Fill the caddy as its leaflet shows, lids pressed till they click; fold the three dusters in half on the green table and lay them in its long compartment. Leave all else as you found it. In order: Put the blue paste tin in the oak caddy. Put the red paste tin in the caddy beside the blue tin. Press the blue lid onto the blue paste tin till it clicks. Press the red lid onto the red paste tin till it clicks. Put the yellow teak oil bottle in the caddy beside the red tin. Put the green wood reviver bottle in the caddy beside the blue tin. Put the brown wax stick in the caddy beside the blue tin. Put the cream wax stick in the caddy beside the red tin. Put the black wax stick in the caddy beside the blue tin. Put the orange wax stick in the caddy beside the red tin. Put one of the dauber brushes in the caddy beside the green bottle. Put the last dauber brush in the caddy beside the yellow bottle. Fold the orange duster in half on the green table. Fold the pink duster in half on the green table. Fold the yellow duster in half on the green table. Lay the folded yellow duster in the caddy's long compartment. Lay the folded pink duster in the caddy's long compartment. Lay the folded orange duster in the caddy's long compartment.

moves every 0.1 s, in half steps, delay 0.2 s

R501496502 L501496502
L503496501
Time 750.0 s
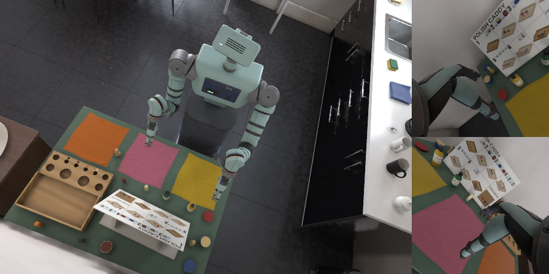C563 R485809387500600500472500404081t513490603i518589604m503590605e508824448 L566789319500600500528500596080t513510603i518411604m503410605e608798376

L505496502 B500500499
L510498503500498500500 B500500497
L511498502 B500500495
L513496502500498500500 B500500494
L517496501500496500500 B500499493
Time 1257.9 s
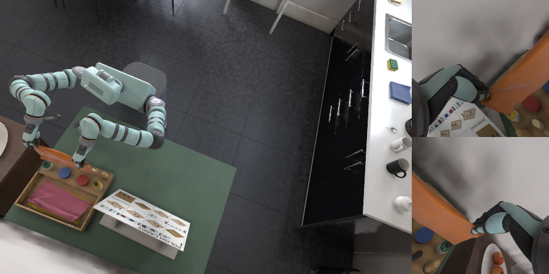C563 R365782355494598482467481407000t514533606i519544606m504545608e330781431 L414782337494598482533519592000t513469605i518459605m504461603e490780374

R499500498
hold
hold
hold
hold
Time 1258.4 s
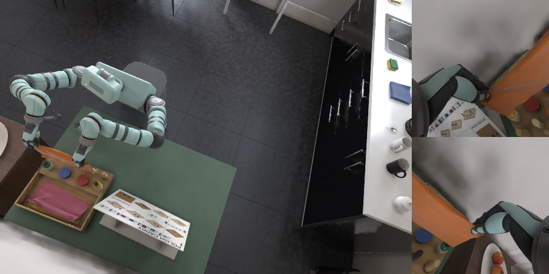C563 R365782355494598482467481407000t514533606i519544606m504545608e330782431 L415782337494598482533519592000t513469605i518459605m504461603e490780373

hold
hold
hold
hold
hold
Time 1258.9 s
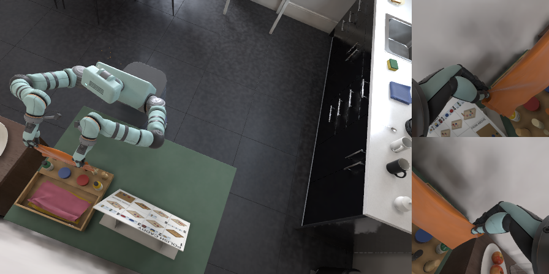C563 R365782355494598482467481407000t514533606i519544606m504545608e330782431 L415782338494598482533519592000t513469605i518459605m504461603e490780373

hold
hold
hold
hold
hold
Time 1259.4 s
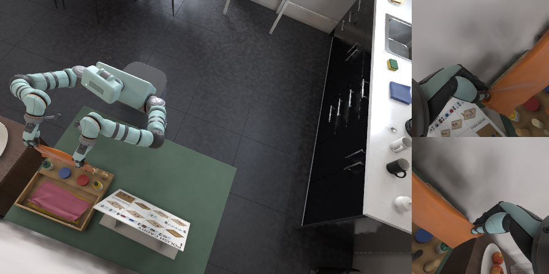C563 R365782356494598482467481407000t514533606i519544606m504545608e330782431 L415782338494598482533519592000t513469605i518459605m504461603e490780373

hold
hold
hold
hold
hold
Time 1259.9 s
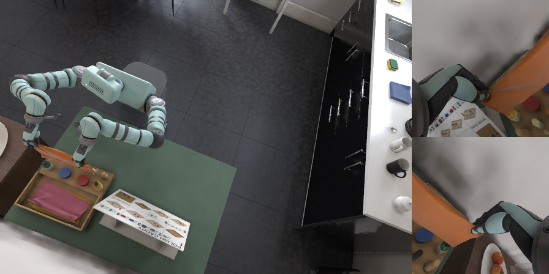C563 R365782355494598482467481407000t514533606i519544606m504545608e330782431 L415782338494598482533519592000t513469605i518459605m504461603e490780373

hold
hold
hold
hold
hold
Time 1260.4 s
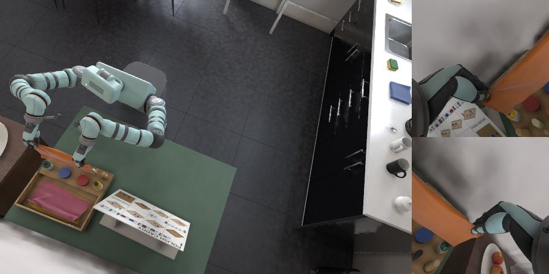C563 R365782355494598482467481407000t514533606i519544606m504545608e330782431 L415782338494598482533519592000t513469605i518459605m504461603e490780373

hold
hold
hold
R499498496 L499498496
R497500484 L497500484
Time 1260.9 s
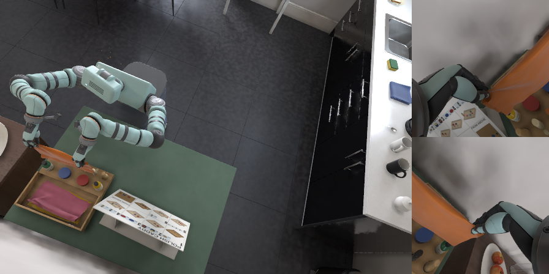C563 R365782355494598482467481407000t514533606i519544606m504545608e330782431 L415782338494598482533519592000t513469605i518459605m504461603e490780373

R492502469 L492502469
R489504455502500499500 L487504456502500499500
R487506449 L487508449
R487510449 L487510449
R488520458501502502500 L488520458500500500500
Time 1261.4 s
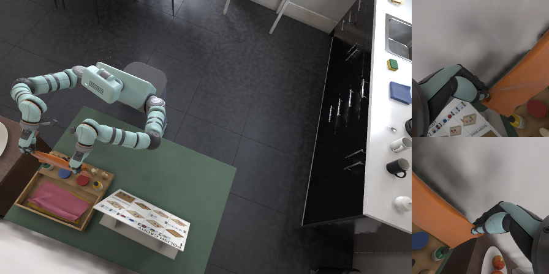C563 R363783347494598483467482407000t514533606i519544606m504545608e333783427 L412783329494598483533518593000t513469605i518459605m504461603e486782372

R491532467 L490532465
R495542479500500500500 L495540479500500500500
R496548489 L496548489
R499550496500500500500 L499550496503500501500
R501552502502500499500 L503552501
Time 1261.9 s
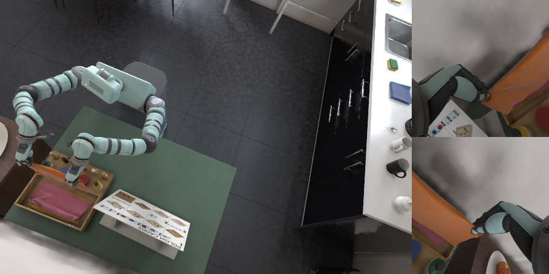C563 R360792337494599485467484407000t514533606i519544606m504545608e336789421 L409792319495599484533516593000t513469605i518459605m504461603e481787369

R501552504 L501552504502500499500
R501552504501500497500 L501550504
R501546504 L501546504502500499500
R501538504502500499500 L501540502
R501526504 L501526502
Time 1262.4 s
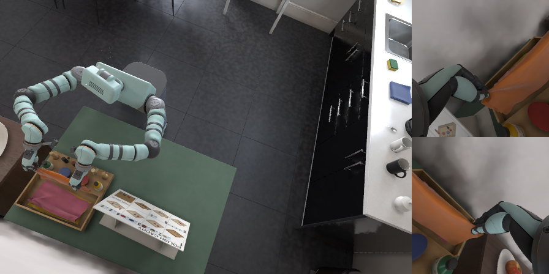C563 R360806336495599486466485407000t514533606i519544606m504545608e331797421 L409806319495599486533515593000t513469605i518459605m504461603e486795366

R501514502 L501514504502500499500
L503504503
hold
R501498504
hold
